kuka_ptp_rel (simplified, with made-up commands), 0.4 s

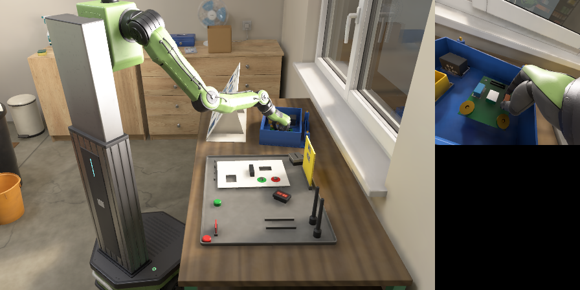R joints 17 28 62 -52 69, 548 -477 47, 21 10 -97, 40 -92 0, 6, tips 16 31 124, 16 59 125, 7 45 63, -10 43 56. Torso joints 811. Base. Camera -780 -1193 825, 67 56 -49, 63 -77 -2

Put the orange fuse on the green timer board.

PTP_REL {A1 2.00, A2 -0.62, A3 -4.77, A4 2.88, A5 -1.03}
GRIP(0.0)
